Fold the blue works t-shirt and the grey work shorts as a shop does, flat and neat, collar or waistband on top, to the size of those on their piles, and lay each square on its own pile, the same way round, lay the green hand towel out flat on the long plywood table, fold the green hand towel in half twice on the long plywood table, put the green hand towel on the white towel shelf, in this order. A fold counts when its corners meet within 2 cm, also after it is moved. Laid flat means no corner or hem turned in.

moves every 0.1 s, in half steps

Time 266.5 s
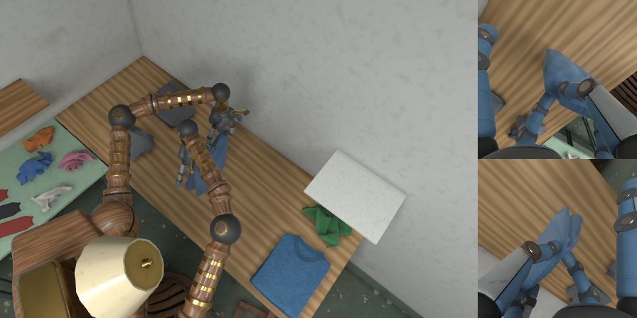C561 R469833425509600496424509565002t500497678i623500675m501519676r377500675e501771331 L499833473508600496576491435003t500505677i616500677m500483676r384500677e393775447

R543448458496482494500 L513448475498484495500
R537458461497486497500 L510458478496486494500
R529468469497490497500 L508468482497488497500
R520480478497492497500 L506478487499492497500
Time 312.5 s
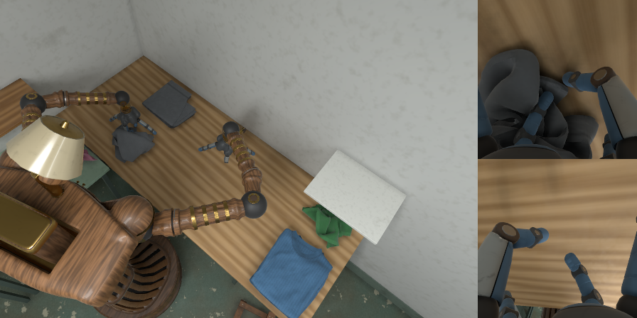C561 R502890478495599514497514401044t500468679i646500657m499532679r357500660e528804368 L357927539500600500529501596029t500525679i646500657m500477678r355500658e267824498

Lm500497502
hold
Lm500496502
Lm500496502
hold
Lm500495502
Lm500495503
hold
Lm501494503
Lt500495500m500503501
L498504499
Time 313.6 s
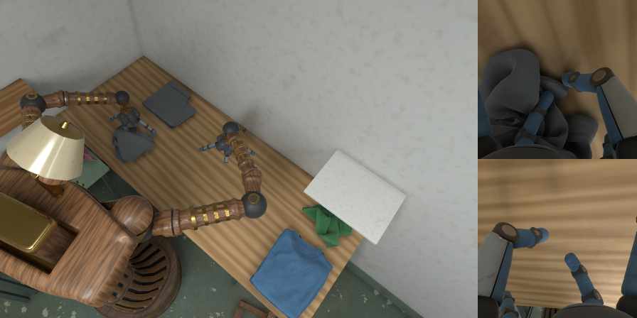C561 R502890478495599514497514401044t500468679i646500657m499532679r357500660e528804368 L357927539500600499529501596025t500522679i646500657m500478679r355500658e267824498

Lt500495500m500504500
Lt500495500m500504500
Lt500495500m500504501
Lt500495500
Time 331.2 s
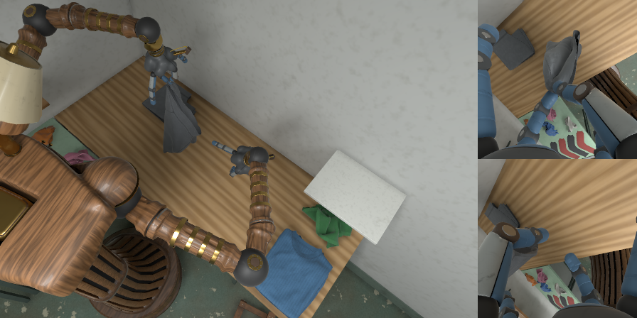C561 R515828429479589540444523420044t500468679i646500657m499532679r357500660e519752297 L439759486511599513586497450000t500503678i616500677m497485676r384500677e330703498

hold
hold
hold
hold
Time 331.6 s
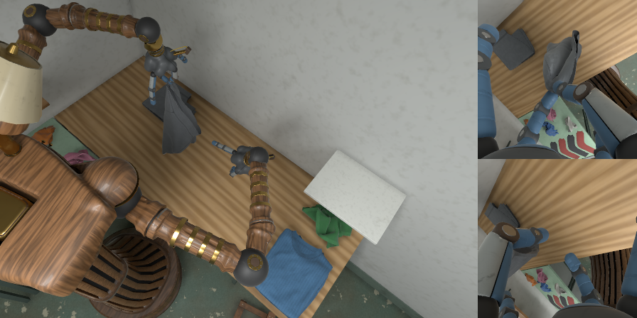C561 R515828429479589540444523420044t500468679i646500657m499532679r357500660e519752297 L439759486511599513586497450000t500503678i616500677m497485676r384500677e330703498

hold
hold
hold
hold
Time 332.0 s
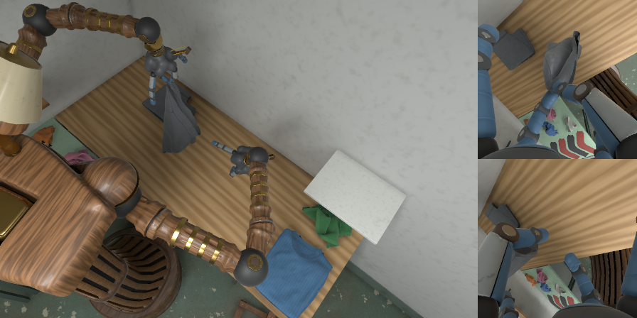C561 R515828429479589540444523420044t500468679i646500657m499532679r357500660e519752297 L439759486511599513586497450000t500503678i616500677m497485676r384500677e330703498

hold
hold
hold
hold
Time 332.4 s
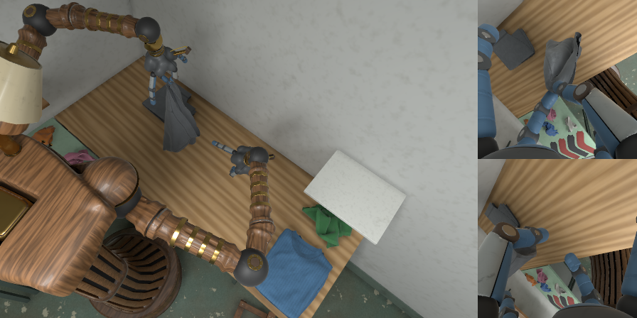C561 R515828429479589540444523420044t500468679i646500657m499532679r357500660e519752297 L439759486511599513586497450000t500503678i616500677m497485676r384500677e330703498

hold
hold
hold
hold
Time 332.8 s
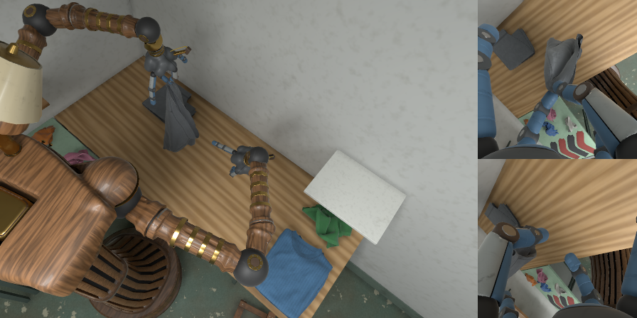C561 R515828429479589540444523420044t500468679i646500657m499532679r357500660e519752297 L439759486511599513586497450000t500503678i616500677m497485676r384500677e330703498

hold
hold
hold
hold
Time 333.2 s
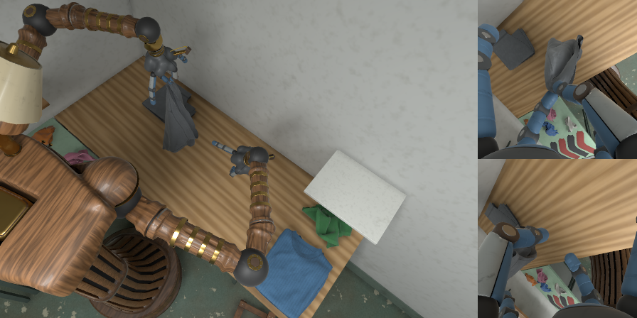C561 R515828429479589540444523420044t500468679i646500657m499532679r357500660e519752297 L439759486511599513586497450000t500503678i616500677m497485676r384500677e330703498

hold
hold
hold
hold
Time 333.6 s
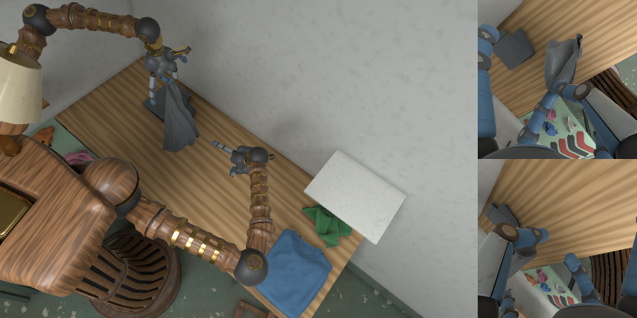C561 R515828429479589540444523420044t500468679i646500657m499532679r357500660e519752297 L439759486511599513586497450000t500503678i616500677m497485676r384500677e330703498

hold
hold
hold
hold
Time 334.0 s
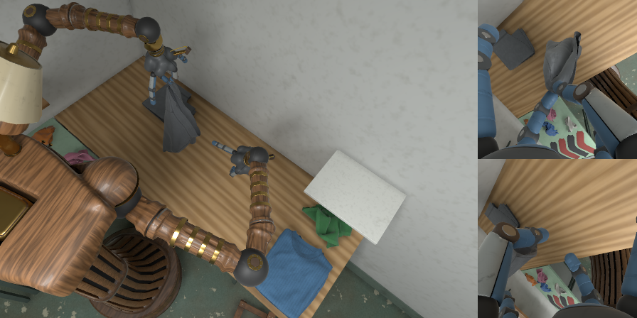C561 R515828429479589540444523420044t500468679i646500657m499532679r357500660e519752297 L439759486511599513586497450000t500503678i616500677m497485676r384500677e330703498

hold
hold
hold
hold
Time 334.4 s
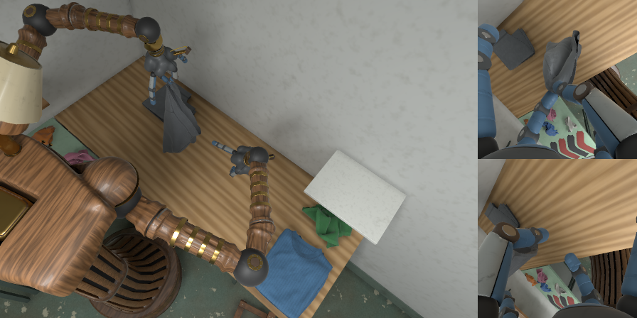C561 R515828429479589540444523420044t500468679i646500657m499532679r357500660e519752297 L439759486511599513586497450000t500503678i616500677m497485676r384500677e330703498

hold
hold
hold
hold
hold
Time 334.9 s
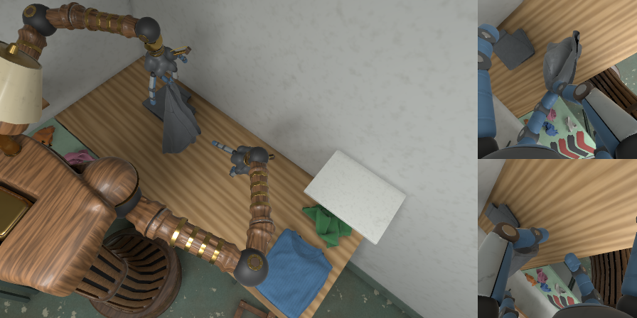C561 R515828429479589540444523420044t500468679i646500657m499532679r357500660e519752297 L439759486511599513586497450000t500503678i616500677m497485676r384500677e330703498

hold
hold
hold
hold
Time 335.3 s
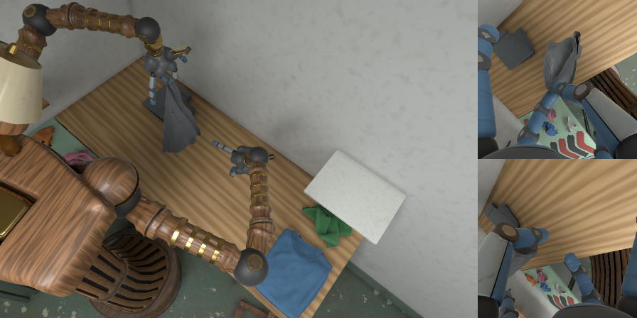C561 R515828429479589540444523420044t500468679i646500657m499532679r357500660e519752297 L439759486511599513586497450000t500503678i616500677m497485676r384500677e330703498

hold
hold
hold
hold
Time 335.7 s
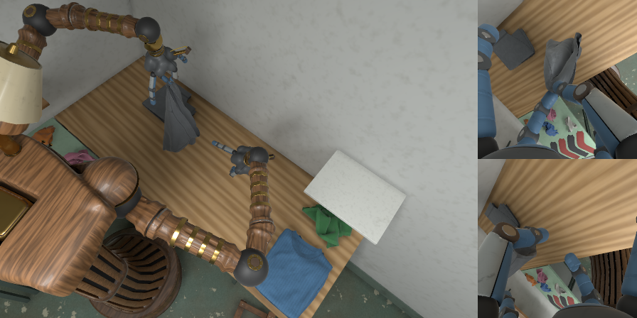C561 R515828429479589540444523420044t500468679i646500657m499532679r357500660e519752297 L439759486511599513586497450000t500503678i616500677m497485676r384500677e330703498

hold
hold
hold
hold
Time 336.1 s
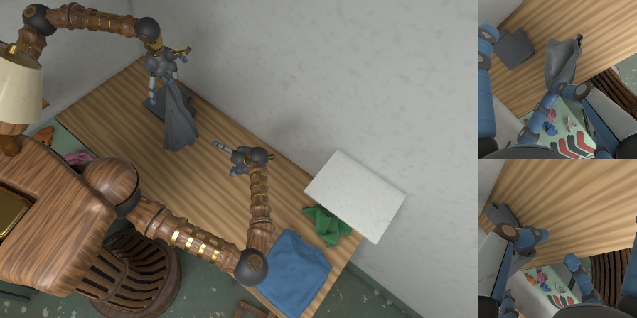C561 R515828429479589540444523420044t500468679i646500657m499532679r357500660e519752297 L439759486511599513586497450000t500503678i616500677m497485676r384500677e330703498

hold
hold
hold
hold
hold
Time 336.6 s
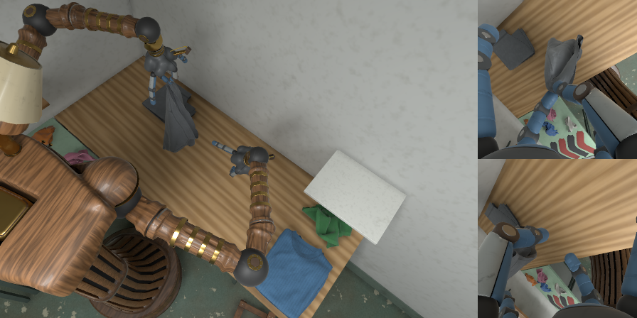C561 R515828429479589540444523420044t500468679i646500657m499532679r357500660e519752297 L439759486511599513586497450000t500503678i616500677m497485676r384500677e330703498

hold
hold
hold
hold
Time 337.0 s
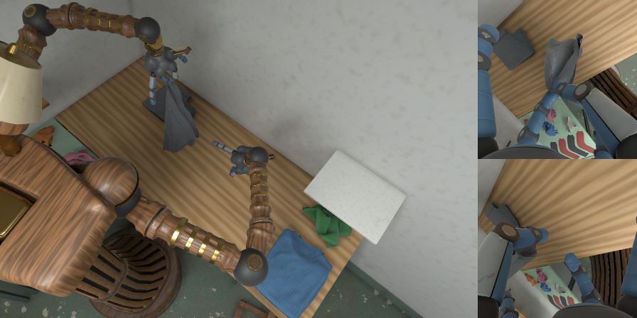C561 R515828429479589540444523420044t500468679i646500657m499532679r357500660e519752297 L439759486511599513586497450000t500503678i616500677m497485676r384500677e330703498

hold
hold
hold
hold
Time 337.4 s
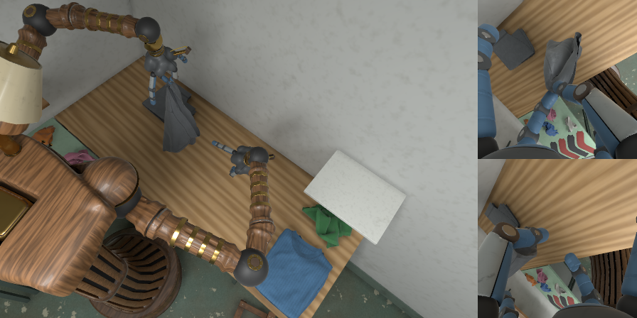C561 R515828429479589540444523420044t500468679i646500657m499532679r357500660e519752297 L439759486511599513586497450000t500503678i616500677m497485676r384500677e330703498

hold
hold
hold
hold
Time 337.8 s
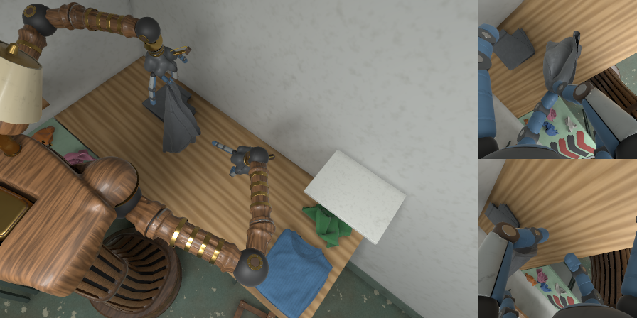C561 R515828429479589540444523420044t500468679i646500657m499532679r357500660e519752297 L439759486511599513586497450000t500503678i616500677m497485676r384500677e330703498

hold
hold
hold
hold
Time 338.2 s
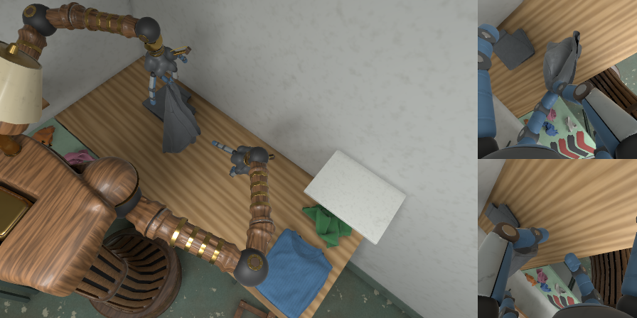C561 R515828429479589540444523420044t500468679i646500657m499532679r357500660e519752297 L439759486511599513586497450000t500503678i616500677m497485676r384500677e330703498

hold
hold
hold
hold
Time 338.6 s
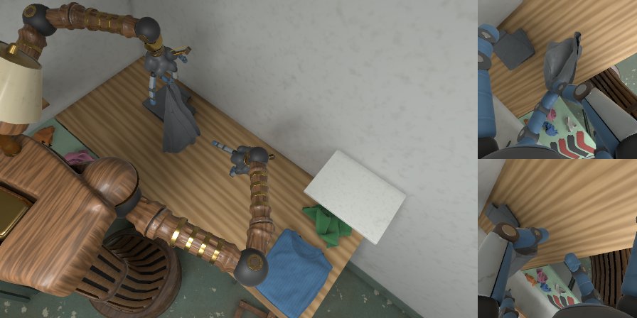C561 R515828429479589540444523420044t500468679i646500657m499532679r357500660e519752297 L439759486511599513586497450000t500503678i616500677m497485676r384500677e330703498

hold
hold
hold
hold
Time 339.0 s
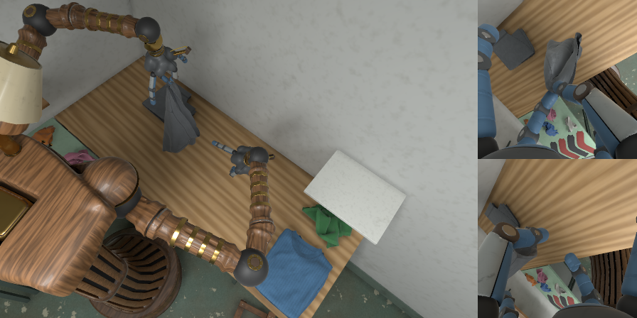C561 R515828429479589540444523420044t500468679i646500657m499532679r357500660e519752297 L439759486511599513586497450000t500503678i616500677m497485676r384500677e330703498

hold
hold
hold
hold
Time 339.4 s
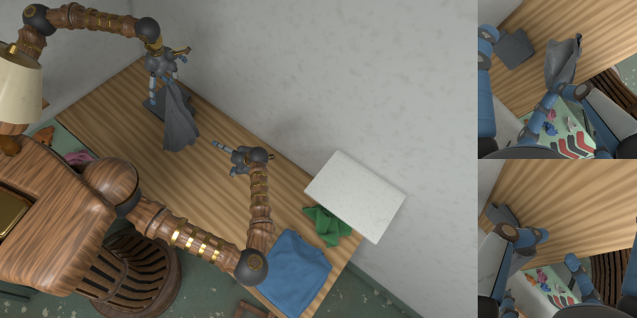C561 R515828429479589540444523420044t500468679i646500657m499532679r357500660e519752297 L439759486511599513586497450000t500503678i616500677m497485676r384500677e330703498

hold
R496496500
R495498502501498503500t500495500m501505500
R494500504502498505500
R493502510502496510500
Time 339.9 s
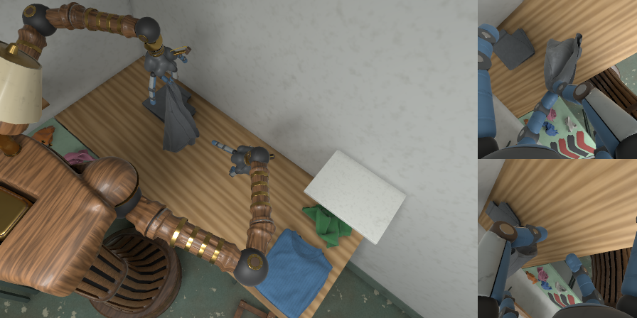C561 R515828430477588541444522420051t500464679i646500657m500535679r357500660e519753298 L439759486511599513586497450000t500503678i616500677m497485676r384500677e330703498

R490504518503494514500
R485506524504494521500
R483508530504492526500
R482510531506490527500
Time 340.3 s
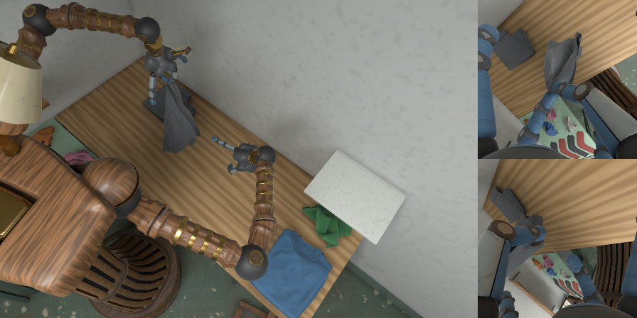C561 R512830435461583541446515417054t500463679i646500657m500537679r357500660e520760304 L439759486511599513586497450000t500503678i616500677m497485676r384500677e330703498

R479510532506490527500
R477510532506490527500
R475512533506490527500
R472514534506492527500
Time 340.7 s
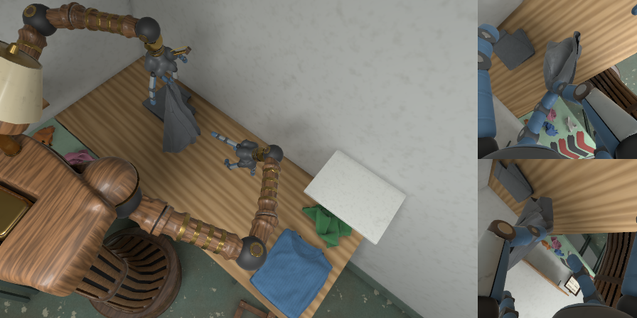C561 R507832443442571540450508414054t500463679i646500657m500537679r357500660e521771314 L439759486511599513586497450000t500503678i616500677m497485676r384500677e330703498

R470514535506492527500
R468516538508492527500
R465516539510494526500
R461518540512496527500
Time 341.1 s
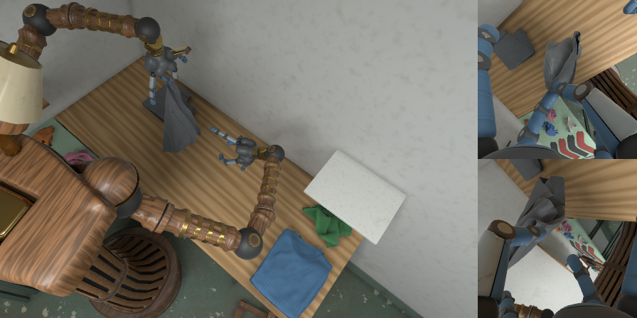C561 R500835451426554539454502411054t500463679i646500657m500537679r357500660e519784324 L439759486511599513586497450000t500503678i616500677m497485676r384500677e330703498

R459520539512496527500
R454520541512494527500
R453520543513496525500
R453522543511496525500
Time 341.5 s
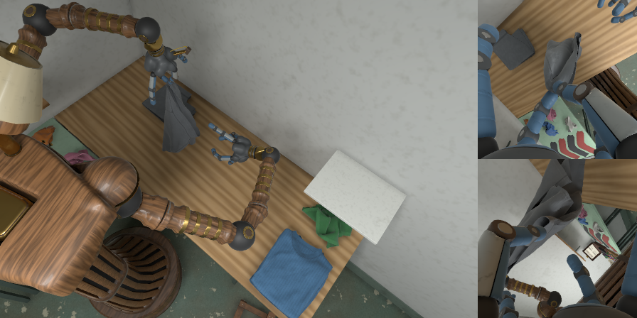C561 R490839461415533540458501409054t500463679i646500657m500537679r357500660e513797335 L439759486511599513586497450000t500503678i616500677m497485676r384500677e330703498

R453520543510496526500
R456518535510496522500
R465514526508498517500
R477506518506498511500
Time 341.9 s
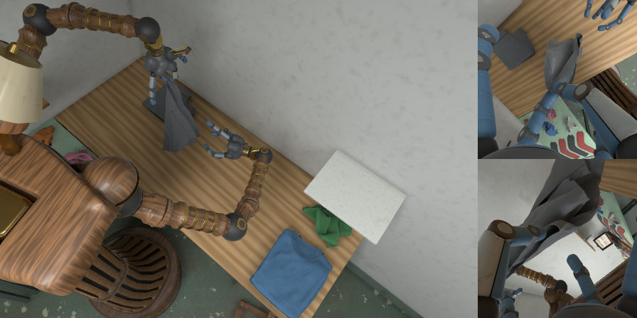C561 R481843469409515539460500408054t500463679i646500657m500537679r357500660e507807346 L439759486511599513586497450000t500503678i616500677m497485676r384500677e330703498

R485504509502498505500
R490500502501500503500
R496498500
hold
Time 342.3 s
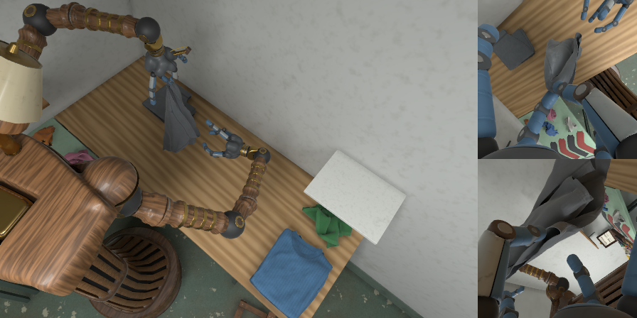C561 R479844470409512539461500408054t500463679i646500657m500537679r357500660e506809349 L439759486511599513586497450000t500503678i616500677m497485676r384500677e330703498

hold
hold
hold
hold
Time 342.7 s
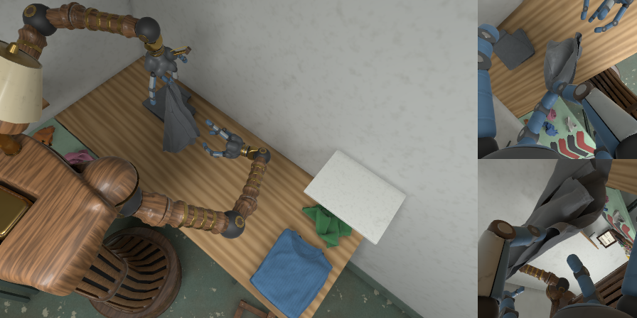C561 R480844470409512539461500408054t500463679i646500657m500537679r357500660e506809349 L439759486511599513586497450000t500503678i616500677m497485676r384500677e330703498

hold
hold
hold
hold
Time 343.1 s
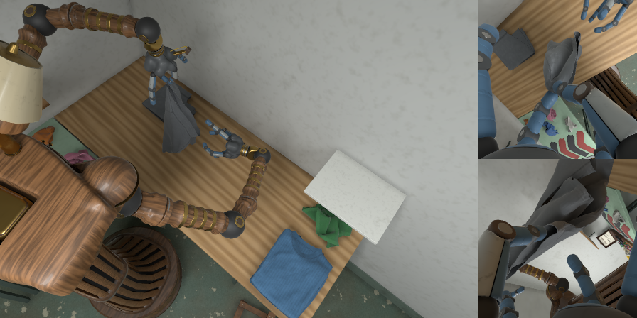C561 R480844470409512539461500408054t500463679i646500657m500537679r357500660e506809349 L439759486511599513586497450000t500503678i616500677m497485676r384500677e330703498

hold
hold
hold
hold
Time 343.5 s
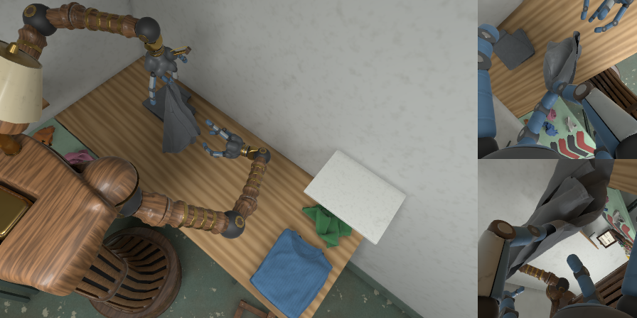C561 R480844470409512539461500408054t500463679i646500657m500537679r357500660e506809349 L439759486511599513586497450000t500503678i616500677m497485676r384500677e330703498

hold
hold
hold
hold
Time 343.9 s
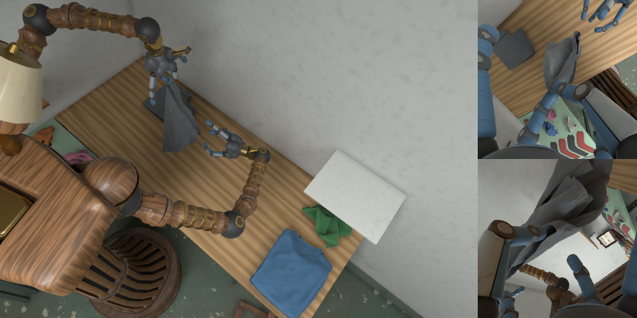C561 R480844470409512539461500408054t500463679i646500657m500537679r357500660e506809349 L439759486511599513586497450000t500503678i616500677m497485676r384500677e330703498

hold
hold
hold
hold
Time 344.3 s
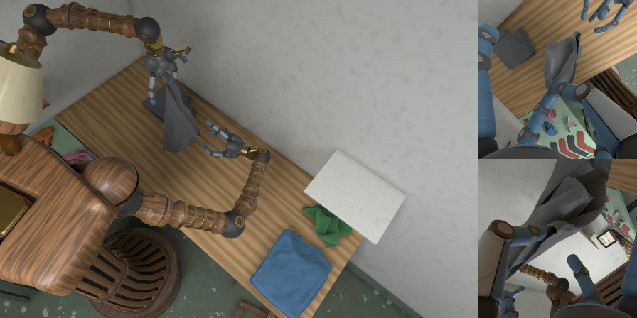C561 R480844470409512539461500408054t500463679i646500657m500537679r357500660e506809349 L439759486511599513586497450000t500503678i616500677m497485676r384500677e330703498

hold
hold
hold
hold
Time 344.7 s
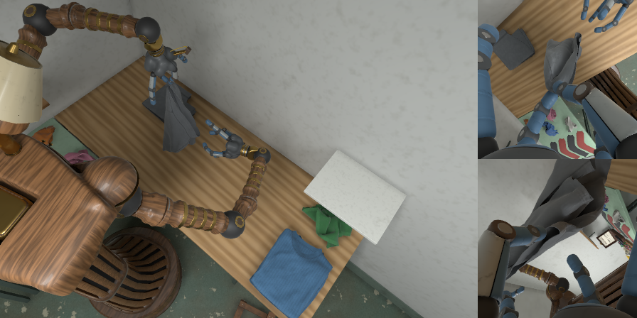C561 R480844470409512539461500408054t500463679i646500657m500537679r357500660e506809349 L439759486511599513586497450000t500503678i616500677m497485676r384500677e330703498

hold
hold
hold
hold
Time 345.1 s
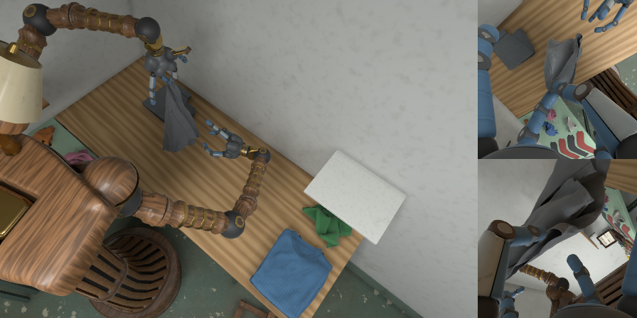C561 R480844470409512539461500408054t500463679i646500657m500537679r357500660e506809349 L439759486511599513586497450000t500503678i616500677m497485676r384500677e330703498

hold
hold
R488498501t500505500m500495500r497500498
R477500507t500506500m500494500
R459502515t500506500m500494500
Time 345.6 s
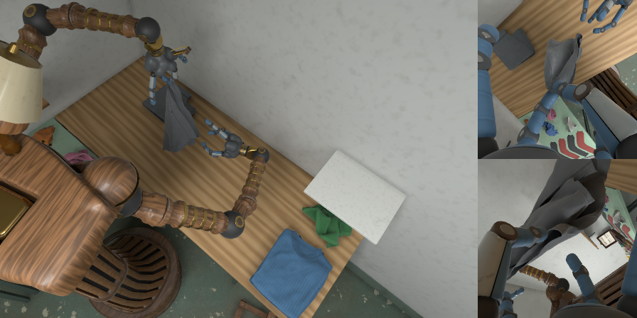C561 R478844471409512539461500408047t500467679i646500657m500533679r355500659e505809349 L439759486511599513586497450000t500503678i616500677m497485676r384500677e330703498

R445504520m500497499
R439506524t500508497i498500501m500488495r502500502
R442506523t500502500i499500500m500497500r499500500
R456504516t500506498i498500502m500492497r502500502
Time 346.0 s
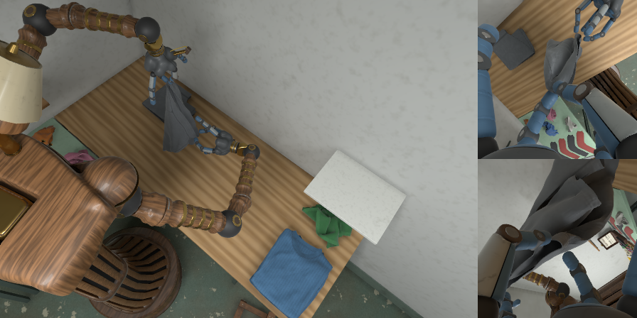C561 R466846476408512538461500408031t500474678i644500659m500525677r355500658e503812351 L439759486511599513586497450000t500503678i616500677m497485676r384500677e330703498

R473500508t500498501i502500499m500503502r499500499
R488498503
hold
hold
